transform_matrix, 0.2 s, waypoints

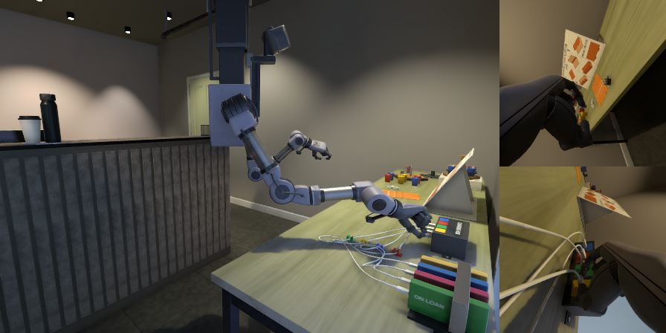R 702 -344 861, 59 -40 -70, 70 68 21, 4, tips 14 32 109, 22 57 110, 5 45 63, -12 44 56, -28 41 51. L 513 350 1030, 47 50 -73, -84 51 -18, 15, tips 15 -26 108, 23 -67 109, 5 -44 74, -11 -40 66, -27 -38 60. Base. Camera 131 -1193 1239, -5 99 -16, 100 5 0
right matrix: -0.389 0.704 0.594 0.702 0.616 0.678 -0.400 -0.344 -0.685 0.211 -0.698 0.861; gripper: 0.004; thumb: 0.014 0.032 0.109; index: 0.022 0.057 0.110; middle: 0.005 0.045 0.063; ring: -0.012 0.044 0.056; little: -0.028 0.041 0.051
left matrix: -0.282 -0.839 0.465 0.513 -0.694 0.513 0.504 0.350 -0.662 -0.181 -0.727 1.030; gripper: 0.015; thumb: 0.015 -0.026 0.108; index: 0.023 -0.067 0.109; middle: 0.005 -0.044 0.074; ring: -0.011 -0.040 0.066; little: -0.027 -0.038 0.060
base: 0.000 0.000 0.000

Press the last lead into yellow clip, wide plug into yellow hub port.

right matrix: -0.388 0.705 0.594 0.704 0.616 0.678 -0.402 -0.345 -0.686 0.210 -0.697 0.862; gripper: 0.000; thumb: 0.018 0.054 0.097; index: 0.020 0.037 0.097; ring: -0.012 0.043 0.056
left matrix: -0.282 -0.839 0.465 0.514 -0.694 0.513 0.504 0.350 -0.662 -0.181 -0.727 1.030
